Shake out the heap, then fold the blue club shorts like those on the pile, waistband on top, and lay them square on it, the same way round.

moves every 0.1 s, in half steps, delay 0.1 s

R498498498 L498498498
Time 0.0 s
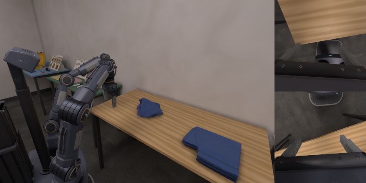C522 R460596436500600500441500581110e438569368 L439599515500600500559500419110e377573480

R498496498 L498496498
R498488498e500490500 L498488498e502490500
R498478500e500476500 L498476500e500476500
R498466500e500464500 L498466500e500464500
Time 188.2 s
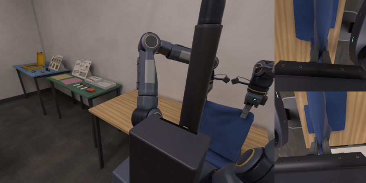C522 R629587389493600506563500578011e627508310 L594587417507600495437500423008e515510416

hold
hold
hold
hold
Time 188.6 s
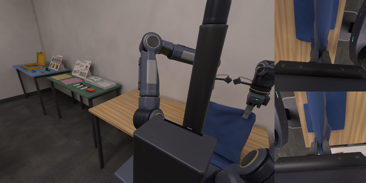C522 R629587388493600506563500578011e628508309 L595587416507600495437500422008e515510415

hold
hold
hold
hold
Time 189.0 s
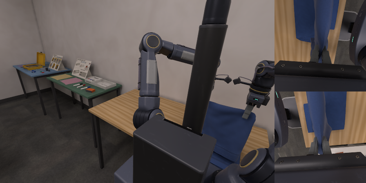C522 R629587388493600506563500578011e628508309 L595587416507600495437500422008e515510415

hold
hold
hold
hold
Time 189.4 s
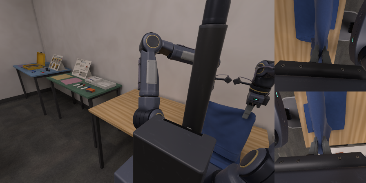C522 R629587388493600506563500578011e628508309 L595587416507600495437500422008e515510415

hold
hold
hold
hold
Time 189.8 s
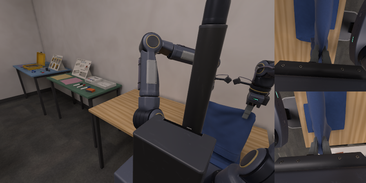C522 R629587388493600506563500578011e628508309 L595587416507600495437500422008e515510415

hold
hold
hold
R494498494 L494498494
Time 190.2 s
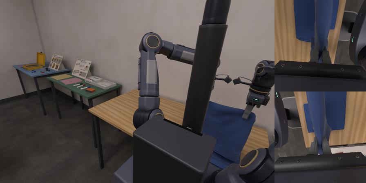C522 R629587388493600506563500578011e628508309 L595587416507600495437500422008e515510415

R489498487 L489496487
R483496479 L483496481
R477494473 L477496475
R472496467 L472496467
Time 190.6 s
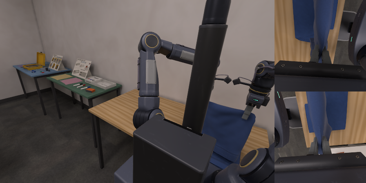C522 R627587386493600506563500578011e625507306 L593587414507600495437500422008e512509413

R468496460 L468496460
R468496458 L468496460
R468498460 L468496460
R475498471e485500475 L475498471
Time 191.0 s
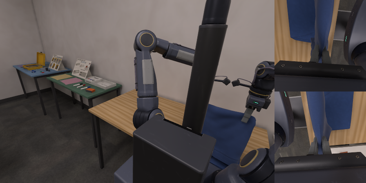C522 R621586378493600506563500578011e618506299 L586586406507600495437500422008e506507408

R485498483e497502484 L485498481
R491498488500502500500e501502488 L491500488
R489500487e506504490 L490498490
R487502485498500500500e515508489 L489498487
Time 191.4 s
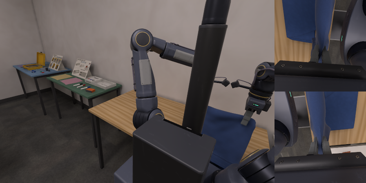C522 R618586374493600506563500577011e618506295 L583586402507600495437500422008e504506406

R487500485e519512487 L487498487
R485498481e533518480 L485500483
R477500473e558530469 L477502473
R474504465e566538467 L472506465
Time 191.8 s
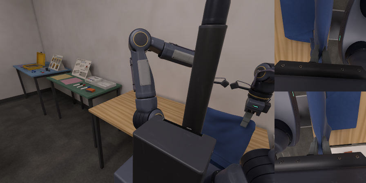C522 R615587371493600505563500577011e625510291 L581587399507600495437500422008e501506404

R474506467e549534472 L474506465
R477506473500500500500e529522481 L477506473
R481506481e519514487 L481506481
R487506487 L489506487
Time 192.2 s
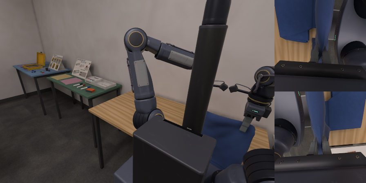C522 R610588365493600505563500577011e633516287 L576588393507600495437500422008e497505400

R494510494 L494510494498500502500
R498514498498500502500e508502506 L498514498496500502500
R500520500496500504500e513502515 L500520500496500504500
R500526502494500506500e515502523 L500528502494500506500
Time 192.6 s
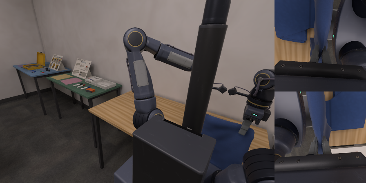C522 R609591364492600504563502577011e635516288 L575591392506600493437498422008e499505402

R504534506490500508500e520500533 L504536506490500508500
R508538510488500509500e532506544 L506538510488500509500
R511538515487500511500e542516550 L509538514488500509500
R513536517487500511500 L513536517488500509500
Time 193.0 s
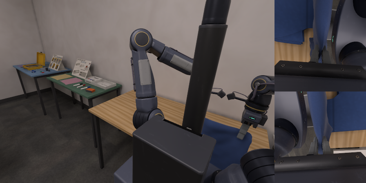C522 R611599365486599497563512577011e641518297 L576599394499599486437488423008e507507409

R513536517488500509500 L515536519488500509500
R515534519490500508500 L515534519490500510500
R515532521490500508500 L515532519490500510500
R517530521492500508500 L515530521490500508500
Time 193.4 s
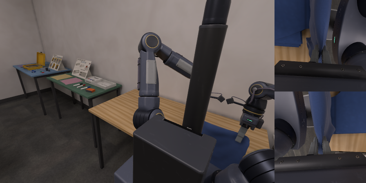C522 R614606370479597488562523575011e652526308 L580607398492597477438477425008e518511418

R517530521492500508500 L517530523492500506500
R517530523492500506500 L517530523492500506500
R519530525492500506500 L519530523492500508500
R521528525494500506500 L519528525494500506500
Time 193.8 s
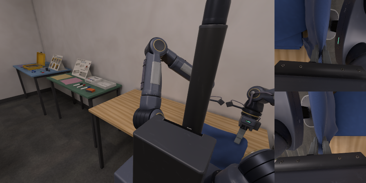C522 R618613375474595481560531573011e659534317 L584613403487595470440469427008e526517426

R521526523494500506500 L519526525494500506500
R519524523494500504500 L519522523494500504500
R517520523496500504500 L517520523496500504500
R513514519496500502500 L513516519498500502500
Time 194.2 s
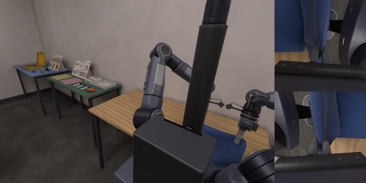C522 R623619380470592477559537572011e663541323 L588619408484593466441463428008e532523431

R509510512498500502500 L509510512498500502500
R506506508 L506506508
hold
L500500500
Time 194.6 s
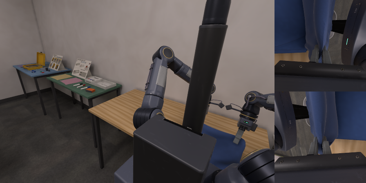C522 R625621383468592476558539571011e664543325 L590621411482592465442461429008e535525433

hold
hold
hold
R502504502498500500500 L502502504498500502500
R506508508496500502500 L506508508
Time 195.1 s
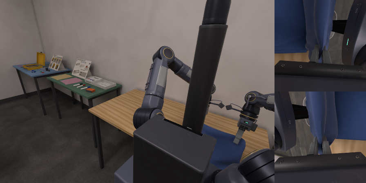C522 R625621383468592476558539571011e665544326 L591621411482592465442461429008e535526433

R511514515496500504500 L511514515496500504500
R515518519496500504500 L513520519494500504500
R519524525494500504500 L519524525494500504500
R523530529494500506500 L523528529494500506500
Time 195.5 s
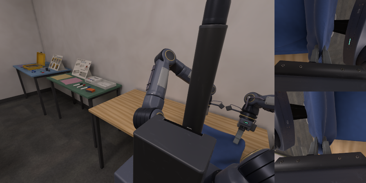C522 R628625386466590473557543570011e666549331 L593625415480590461443457430008e540531437

R525530531494500506500 L527530531492500506500
R525530529494500506500 L525530529492500506500
R525530531494500506500 L525530531494500506500
R525530531492500504500 L525530531494500506500
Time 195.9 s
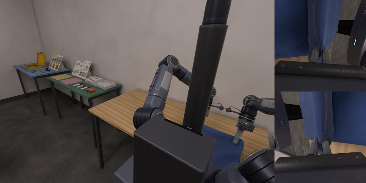C522 R633631393462587468555549567011e668558339 L599631421476587456445451433008e547541441

R525528531494500504500 L525528531494500506500
R524528533494500504500 L525530531494500506500
R527528531494498504500 L527528531496500504500
R527528531494498504500 L527528531496500504500
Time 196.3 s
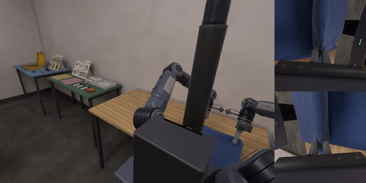C522 R639638400459583463553555565011e667566348 L605638428472583452447445435008e555551443

R526528533496500504500 L526528533496500504500
R526526533 L526526533496500502500
R526524535498500502500 L528526533496500502500
R526524533498500502500 L526524533
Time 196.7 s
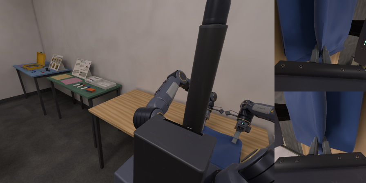C522 R645644407457581461551558563011e664574357 L611644436470581450448442437008e562563443

R523520529 L523520529498500502500
R521516523498500500500 L519516525
R515512519 L513514517
R509508512 L507508512
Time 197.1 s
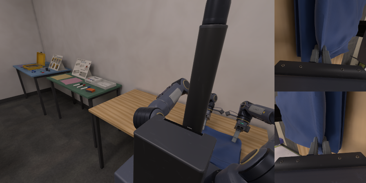C522 R650648413455579459551560562011e659580364 L616648441469580448449440438008e568573441

R504504506 L504504506
R502502502
R500502500
hold
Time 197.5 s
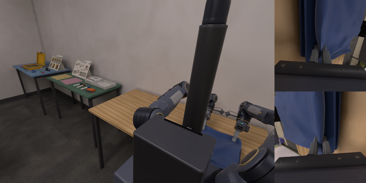C522 R651649415455579459551561561011e658581365 L616649443468579448449440439009e569575440

hold
R500500500502500500510 L500500500500500500509
R500498500502500500515 L500498502500500500517
R500496502 L500496502
R500492502502500498521 L500494502502500498523
R502494502 L500492502
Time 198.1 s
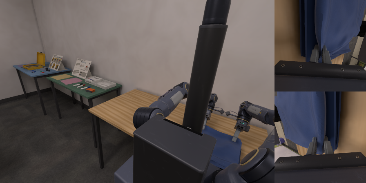C522 R651648415455579459550561561030e658581365 L617648443468579448450439439017e569575440

R500494502 L500490500502500498500
R500494500
R498494500502500498500
R502492502504500496500 L500494502502500498500
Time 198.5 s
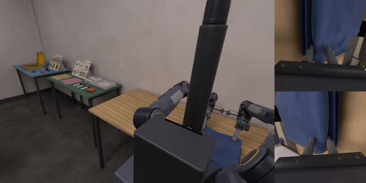C522 R651647415455580459551560562032e658580365 L617647443469580449449440438032e569574440

R506488506506500496500 L506488508506500496500
R509482512508500492500 L511480513510500492503
R513476519513498489504 L515476517513500489504
R517470523517498487500 L515470521515500487500
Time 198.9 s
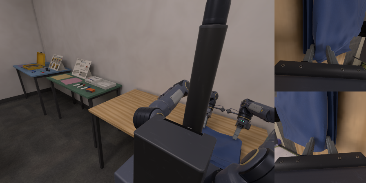C522 R653644418459584463553554565032e659576364 L619644446472584453447446435032e568570440

R519466523519500485508 L517464523519500485508
R517460519521500483500 L517458521521500483500
R513454517521500483500 L513456517521500483500
R506460508515502489500 L504462510515498487500
